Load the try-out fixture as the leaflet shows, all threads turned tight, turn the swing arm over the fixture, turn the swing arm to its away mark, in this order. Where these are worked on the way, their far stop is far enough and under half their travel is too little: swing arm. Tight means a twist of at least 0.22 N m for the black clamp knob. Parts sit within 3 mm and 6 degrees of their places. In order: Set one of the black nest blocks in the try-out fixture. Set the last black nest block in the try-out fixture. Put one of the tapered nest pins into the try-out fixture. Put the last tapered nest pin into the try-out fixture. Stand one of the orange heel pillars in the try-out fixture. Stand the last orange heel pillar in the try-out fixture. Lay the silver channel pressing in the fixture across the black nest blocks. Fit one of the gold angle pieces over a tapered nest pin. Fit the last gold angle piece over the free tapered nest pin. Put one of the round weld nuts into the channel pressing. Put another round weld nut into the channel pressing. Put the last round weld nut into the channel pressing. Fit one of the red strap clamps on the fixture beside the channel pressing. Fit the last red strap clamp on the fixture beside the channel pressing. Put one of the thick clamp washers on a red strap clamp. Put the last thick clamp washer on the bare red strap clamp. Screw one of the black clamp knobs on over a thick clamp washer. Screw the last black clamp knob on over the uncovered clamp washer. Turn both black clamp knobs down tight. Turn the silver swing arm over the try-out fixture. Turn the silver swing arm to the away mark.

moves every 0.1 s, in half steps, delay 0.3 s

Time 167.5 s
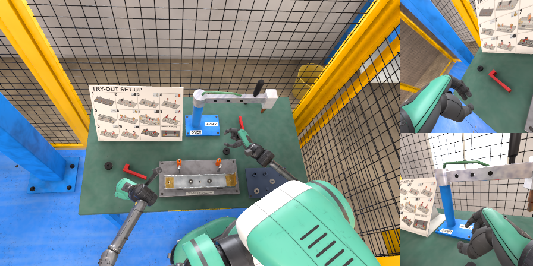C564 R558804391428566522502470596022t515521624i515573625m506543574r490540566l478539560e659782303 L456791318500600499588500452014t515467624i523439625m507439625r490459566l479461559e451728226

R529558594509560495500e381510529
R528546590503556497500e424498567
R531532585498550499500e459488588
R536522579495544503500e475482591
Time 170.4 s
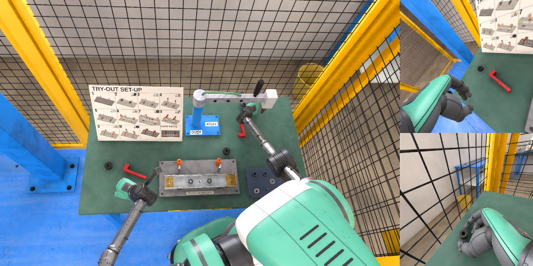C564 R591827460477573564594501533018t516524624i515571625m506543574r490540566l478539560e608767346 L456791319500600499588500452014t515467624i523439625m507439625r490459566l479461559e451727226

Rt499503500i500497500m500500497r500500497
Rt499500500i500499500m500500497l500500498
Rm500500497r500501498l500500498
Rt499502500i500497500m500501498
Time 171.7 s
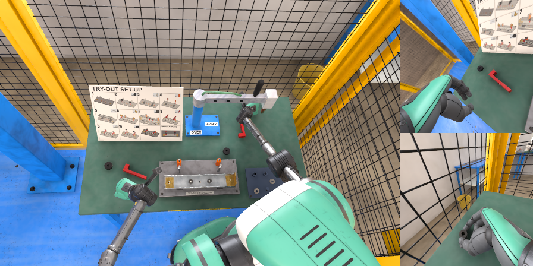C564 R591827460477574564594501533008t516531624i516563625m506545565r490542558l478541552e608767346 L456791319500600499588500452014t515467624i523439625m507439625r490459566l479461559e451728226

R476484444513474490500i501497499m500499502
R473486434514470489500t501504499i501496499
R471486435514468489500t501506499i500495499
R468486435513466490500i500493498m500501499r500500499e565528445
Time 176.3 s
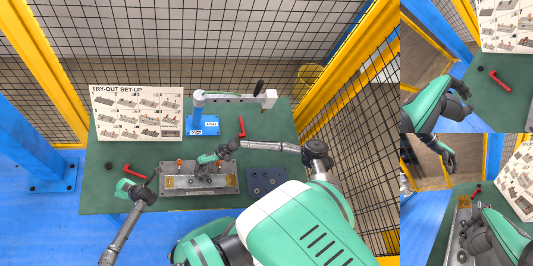C564 R529811341487574434402500520009t516531624i516563625m506544566r490542559l478541553e639756353 L456791319500600499588500452014t515467624i523439625m507439625r490459566l479461559e451728226

R500510500
R500506500
hold
hold
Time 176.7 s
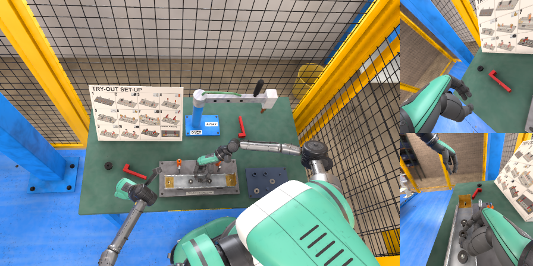C564 R529813340486574434402499520009t516531624i516563625m506544566r490542559l478541553e639757352 L456791319500600499588500452014t515467624i523439625m507439625r490459566l479461559e451728226

R500506500e499494504
R500512500e497496503
R500514500
R502512501t500502500i500497499m500500501l500500501
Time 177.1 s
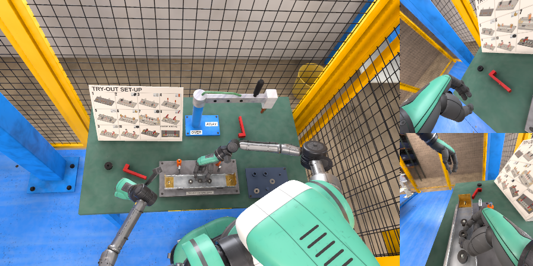C564 R529813340486574434402499520009t516531624i516563625m506544566r490542559l478541553e639757352 L456791319500600499588500452014t515467624i523439625m507439625r490459566l479461559e451728226

R502508501t500501500i500499500m500500501l500500501
Rt500499500i500501500m500500499l500500499
Ri500502500m500500499l500500499
Rt500498500i500502500
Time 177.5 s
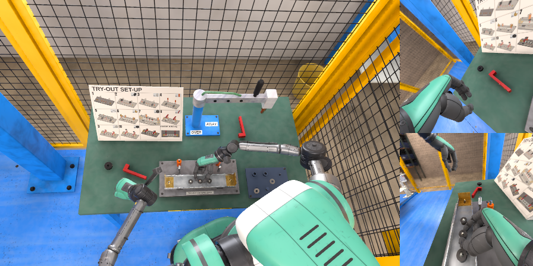C564 R529815341486574434402499520009t516530624i516563625m506544566r490542559l478541554e638757352 L456791319500600499588500452014t515467624i523439625m507439625r490459566l479461559e451728226

Rt500497500i500503500
hold
Rt499497500
Ri500502500
Rt499498500
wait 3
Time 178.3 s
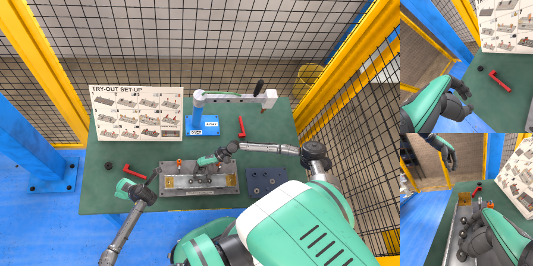C564 R529816340486574434402499520014t516527623i516567625m507544566r490542559l478540553e638758352 L456791319500600499588500452014t515467624i523439625m507439625r490459566l479461559e451728226

R505476504t499496500i500503500 L488524537504498498500t500507500i500493500m500493500
R515450510503502500500 L475548572511494496500t500509500i500491500m500491500
R543442530511508496500t499498500i499502500m500500503r500500502l501499502 L469558586512492494500e497532567
R571444545518512494500m500500506r500500503l501498503 L468558587514490496500
R592450555522514495500t500500501m500500506l501498503 L469556586517490495500
R601458556522514495500m500500505r500500502l501499503 L471558580518490494500
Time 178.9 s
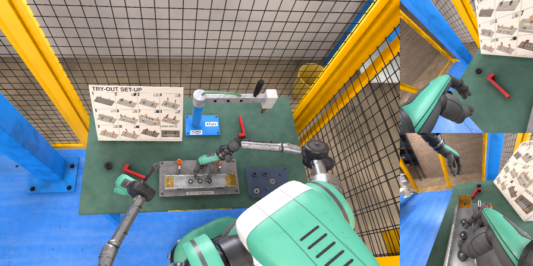C564 R531809342486575436402500521019t515523623i516570625m507544566r490542559l478540553e645752353 L452797329502600504589500455027t515474624i523432625m507432625r490459566l479461559e451733236

R604466559522512492500r500500502e583440467 L472558575518490494500
R602472562523510491500r500500502e574442463 L474560569518490494500
R602480565524510489500m500500501l500500501e567450456 L480556550514492496500
R601486566527510489500r500499501l500500501e559454453 L487546528508494496500
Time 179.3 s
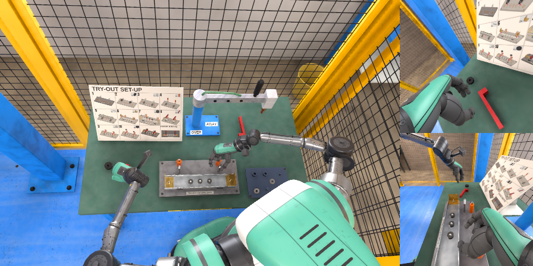C564 R548799353482584449405499531019t515523624i515570625m507544572r490542562l479538556e660742350 L446808345506599514592500461032t515476624i523430625m507430625r490459566l479461559e452739247

R601490566529510487500r500499501 L496530512
R601490566530510486500l500501501
R601490569530510483500r500499501 L498504499
R598488567528508481500l500501501
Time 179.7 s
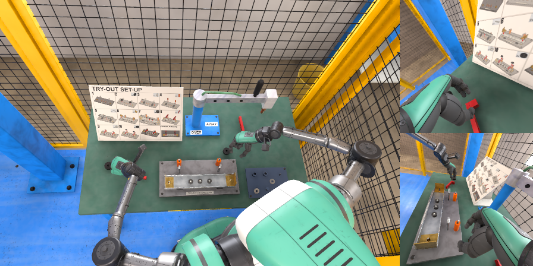C564 R570795368485594468408499539019t515523624i515570625m507544574r490542564l479538558e675731341 L442819357509597523594499466032t515476624i523430625m507430625r490459566l479461559e455746256

R586488559524506483500r500499501 L500504500
R569488546517504488500
R539494524511502493500
R514500509
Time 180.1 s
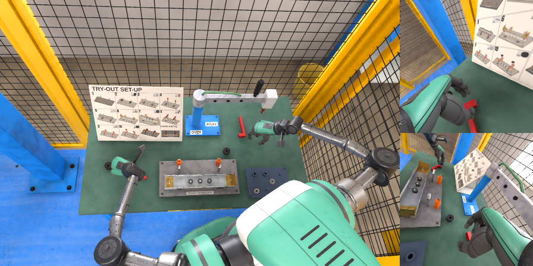C564 R595792386496600493411499546019t515523624i515570625m507544574r490540565l479539559e684722330 L442820357509597523594499467032t515476624i523430625m507430625r490459566l479461559e456747256

hold
hold
L498522499502498501500
L498538499
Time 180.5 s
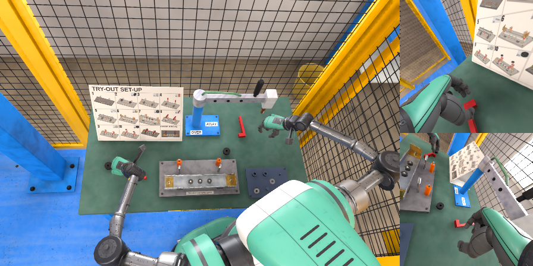C564 R602790391499600499412500548019t515523624i515570625m507544574r490540566l479539560e685721328 L442821357509597524594499467032t515476624i523430625m507430625r490459566l479461559e456747256

L500536500
L502524501t500499500i500501500m500503500
L500514500t500493500i500506500m500508500
L500506500t500489500i500510500m500512500
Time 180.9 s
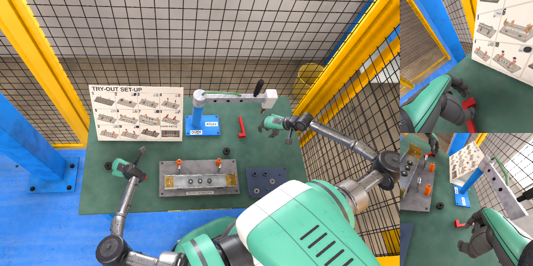C564 R602791391499600499412500548019t515523624i515570625m507544574r490540566l479539560e685721328 L442825357509597524595500467032t515476624i523430625m507430625r490459566l479461559e456749257

Li500510500m500510500
Lt500497501i500504501m500501500
Lt501495498i500500499m499503497r500500499l500500499
Lt502482493i499505497m499508495r500500497l500500497
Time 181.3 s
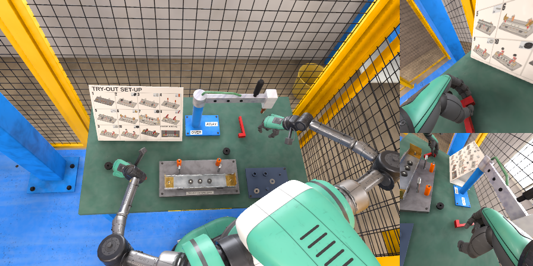C564 R602791391499600499412500548019t515523624i515570625m507544574r490540566l479539560e685721328 L442828357508597524595500467017t515469624i523437625m507438626r490459566l479461559e457750258

Lt504472487i498511495m499514493
L497502500500502500500t503474488r500500497l501499497
L489500504500510500500t503473488i498514495m499516493r499500497l501499498
L481500508499520502500t503474489l501499498
L476498514488526508500r500500497l500500498
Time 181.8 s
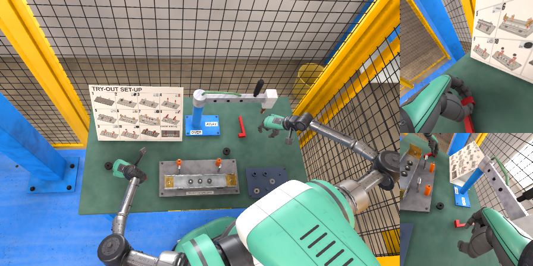C564 R602791391499600499412500548019t515523624i515570625m507544574r490540566l479539560e685721328 L442828357508597524595500467013t515466623i523438624m506439625r491459564l479461557e457750258

L478496518476530519500t503473488l500500498e501482534
L483494525468534533500r500499497l500500498
L485494524463534542500
L494498523462528547500r500499497l500499498
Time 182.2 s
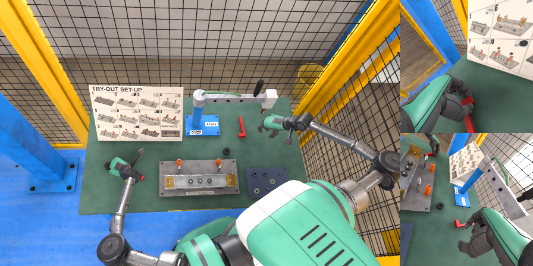C564 R602790391499600499412500548019t515523624i515570625m507544574r490540566l479539560e685721328 L438828359508598517588501453012t516467623i523439624m507440625r490459560l479460554e457748261

L499500520463522552500
L507504516463514552500
L516506513464504553500t501473488r499499499l500499499e553510574
L518508512467500553500
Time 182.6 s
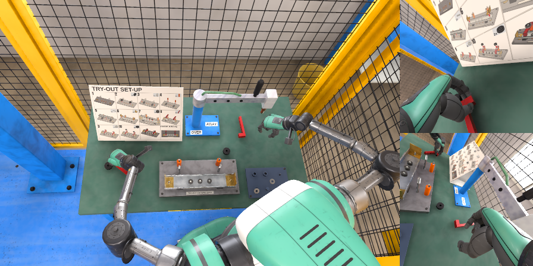C564 R602791391499600499412500548019t515523624i515570625m507544574r490540566l479539560e685721328 L435827362482598493574509434012t516466623i523439624m507440625r490459558l479459552e460748271

L517510511470500550500
L514512509473500543500
L511510506479500535500t500479492i499510497m499511495
L506506502488500521500t500493498i500503499m500504499
